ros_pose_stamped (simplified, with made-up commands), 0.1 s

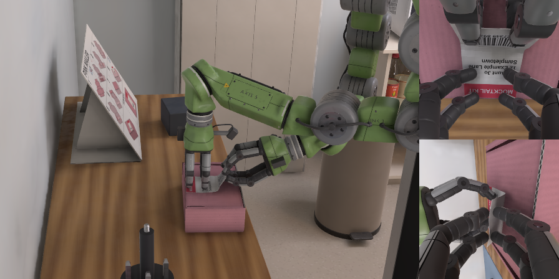R 427 0 104, 93 -2 -38, -38 1 -93, 4, tips 18 -7 147, 18 13 149, -18 9 148, -18 -8 147. L 503 -5 80, 2 0 -100, 3 100 0, 32, tips 19 25 146, 18 -23 145, -18 -21 146, -18 21 145. Base. Camera 625 1356 866, -10 -89 -45, -100 9 3
right_pose: {position: {x: 0.4272, y: -0.0003, z: 0.1038}, orientation: {x: -0.578, y: 0.595, z: -0.400, w: 0.391}}
right_gripper: {position: 0.0037}
right_thumb: {thumb_x: 0.0183, thumb_y: -0.0070, thumb_z: 0.1466}
right_index: {index_x: 0.0184, index_y: 0.0127, index_z: 0.1491}
right_middle: {middle_x: -0.0184, middle_y: 0.0091, middle_z: 0.1476}
right_ring: {ring_x: -0.0184, ring_y: -0.0085, ring_z: 0.1470}
left_pose: {position: {x: 0.5029, y: -0.0054, z: 0.0802}, orientation: {x: 0.016, y: 1.000, z: 0.001, w: 0.012}}
left_gripper: {position: 0.0319}
left_thumb: {thumb_x: 0.0190, thumb_y: 0.0247, thumb_z: 0.1458}
left_index: {index_x: 0.0184, index_y: -0.0233, index_z: 0.1454}
left_middle: {middle_x: -0.0184, middle_y: -0.0209, middle_z: 0.1458}
left_ring: {ring_x: -0.0184, ring_y: 0.0212, ring_z: 0.1454}
base: {forward: 0.0000, left: 0.0000, turn_left: 0.000}

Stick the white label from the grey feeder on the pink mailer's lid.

right_pose: {position: {x: 0.4264, y: -0.0001, z: 0.1053}, orientation: {x: -0.577, y: 0.595, z: -0.400, w: 0.391}}
right_gripper: {position: 0.0043}
right_thumb: {thumb_x: 0.0183, thumb_y: -0.0100, thumb_z: 0.1466}
right_index: {index_x: 0.0184, index_y: 0.0117, index_z: 0.1471}
right_middle: {middle_x: -0.0184, middle_y: 0.0111, middle_z: 0.1466}
right_ring: {ring_x: -0.0184, ring_y: -0.0115, ring_z: 0.1470}
left_pose: {position: {x: 0.5015, y: -0.0044, z: 0.0729}, orientation: {x: 0.017, y: 1.000, z: 0.001, w: 0.014}}
left_gripper: {position: 0.0309}
left_thumb: {thumb_x: 0.0180, thumb_y: 0.0237, thumb_z: 0.1468}
left_index: {index_x: 0.0184, index_y: -0.0233, index_z: 0.1465}
left_middle: {middle_x: -0.0184, middle_y: -0.0229, middle_z: 0.1468}
left_ring: {ring_x: -0.0184, ring_y: 0.0226, ring_z: 0.1464}
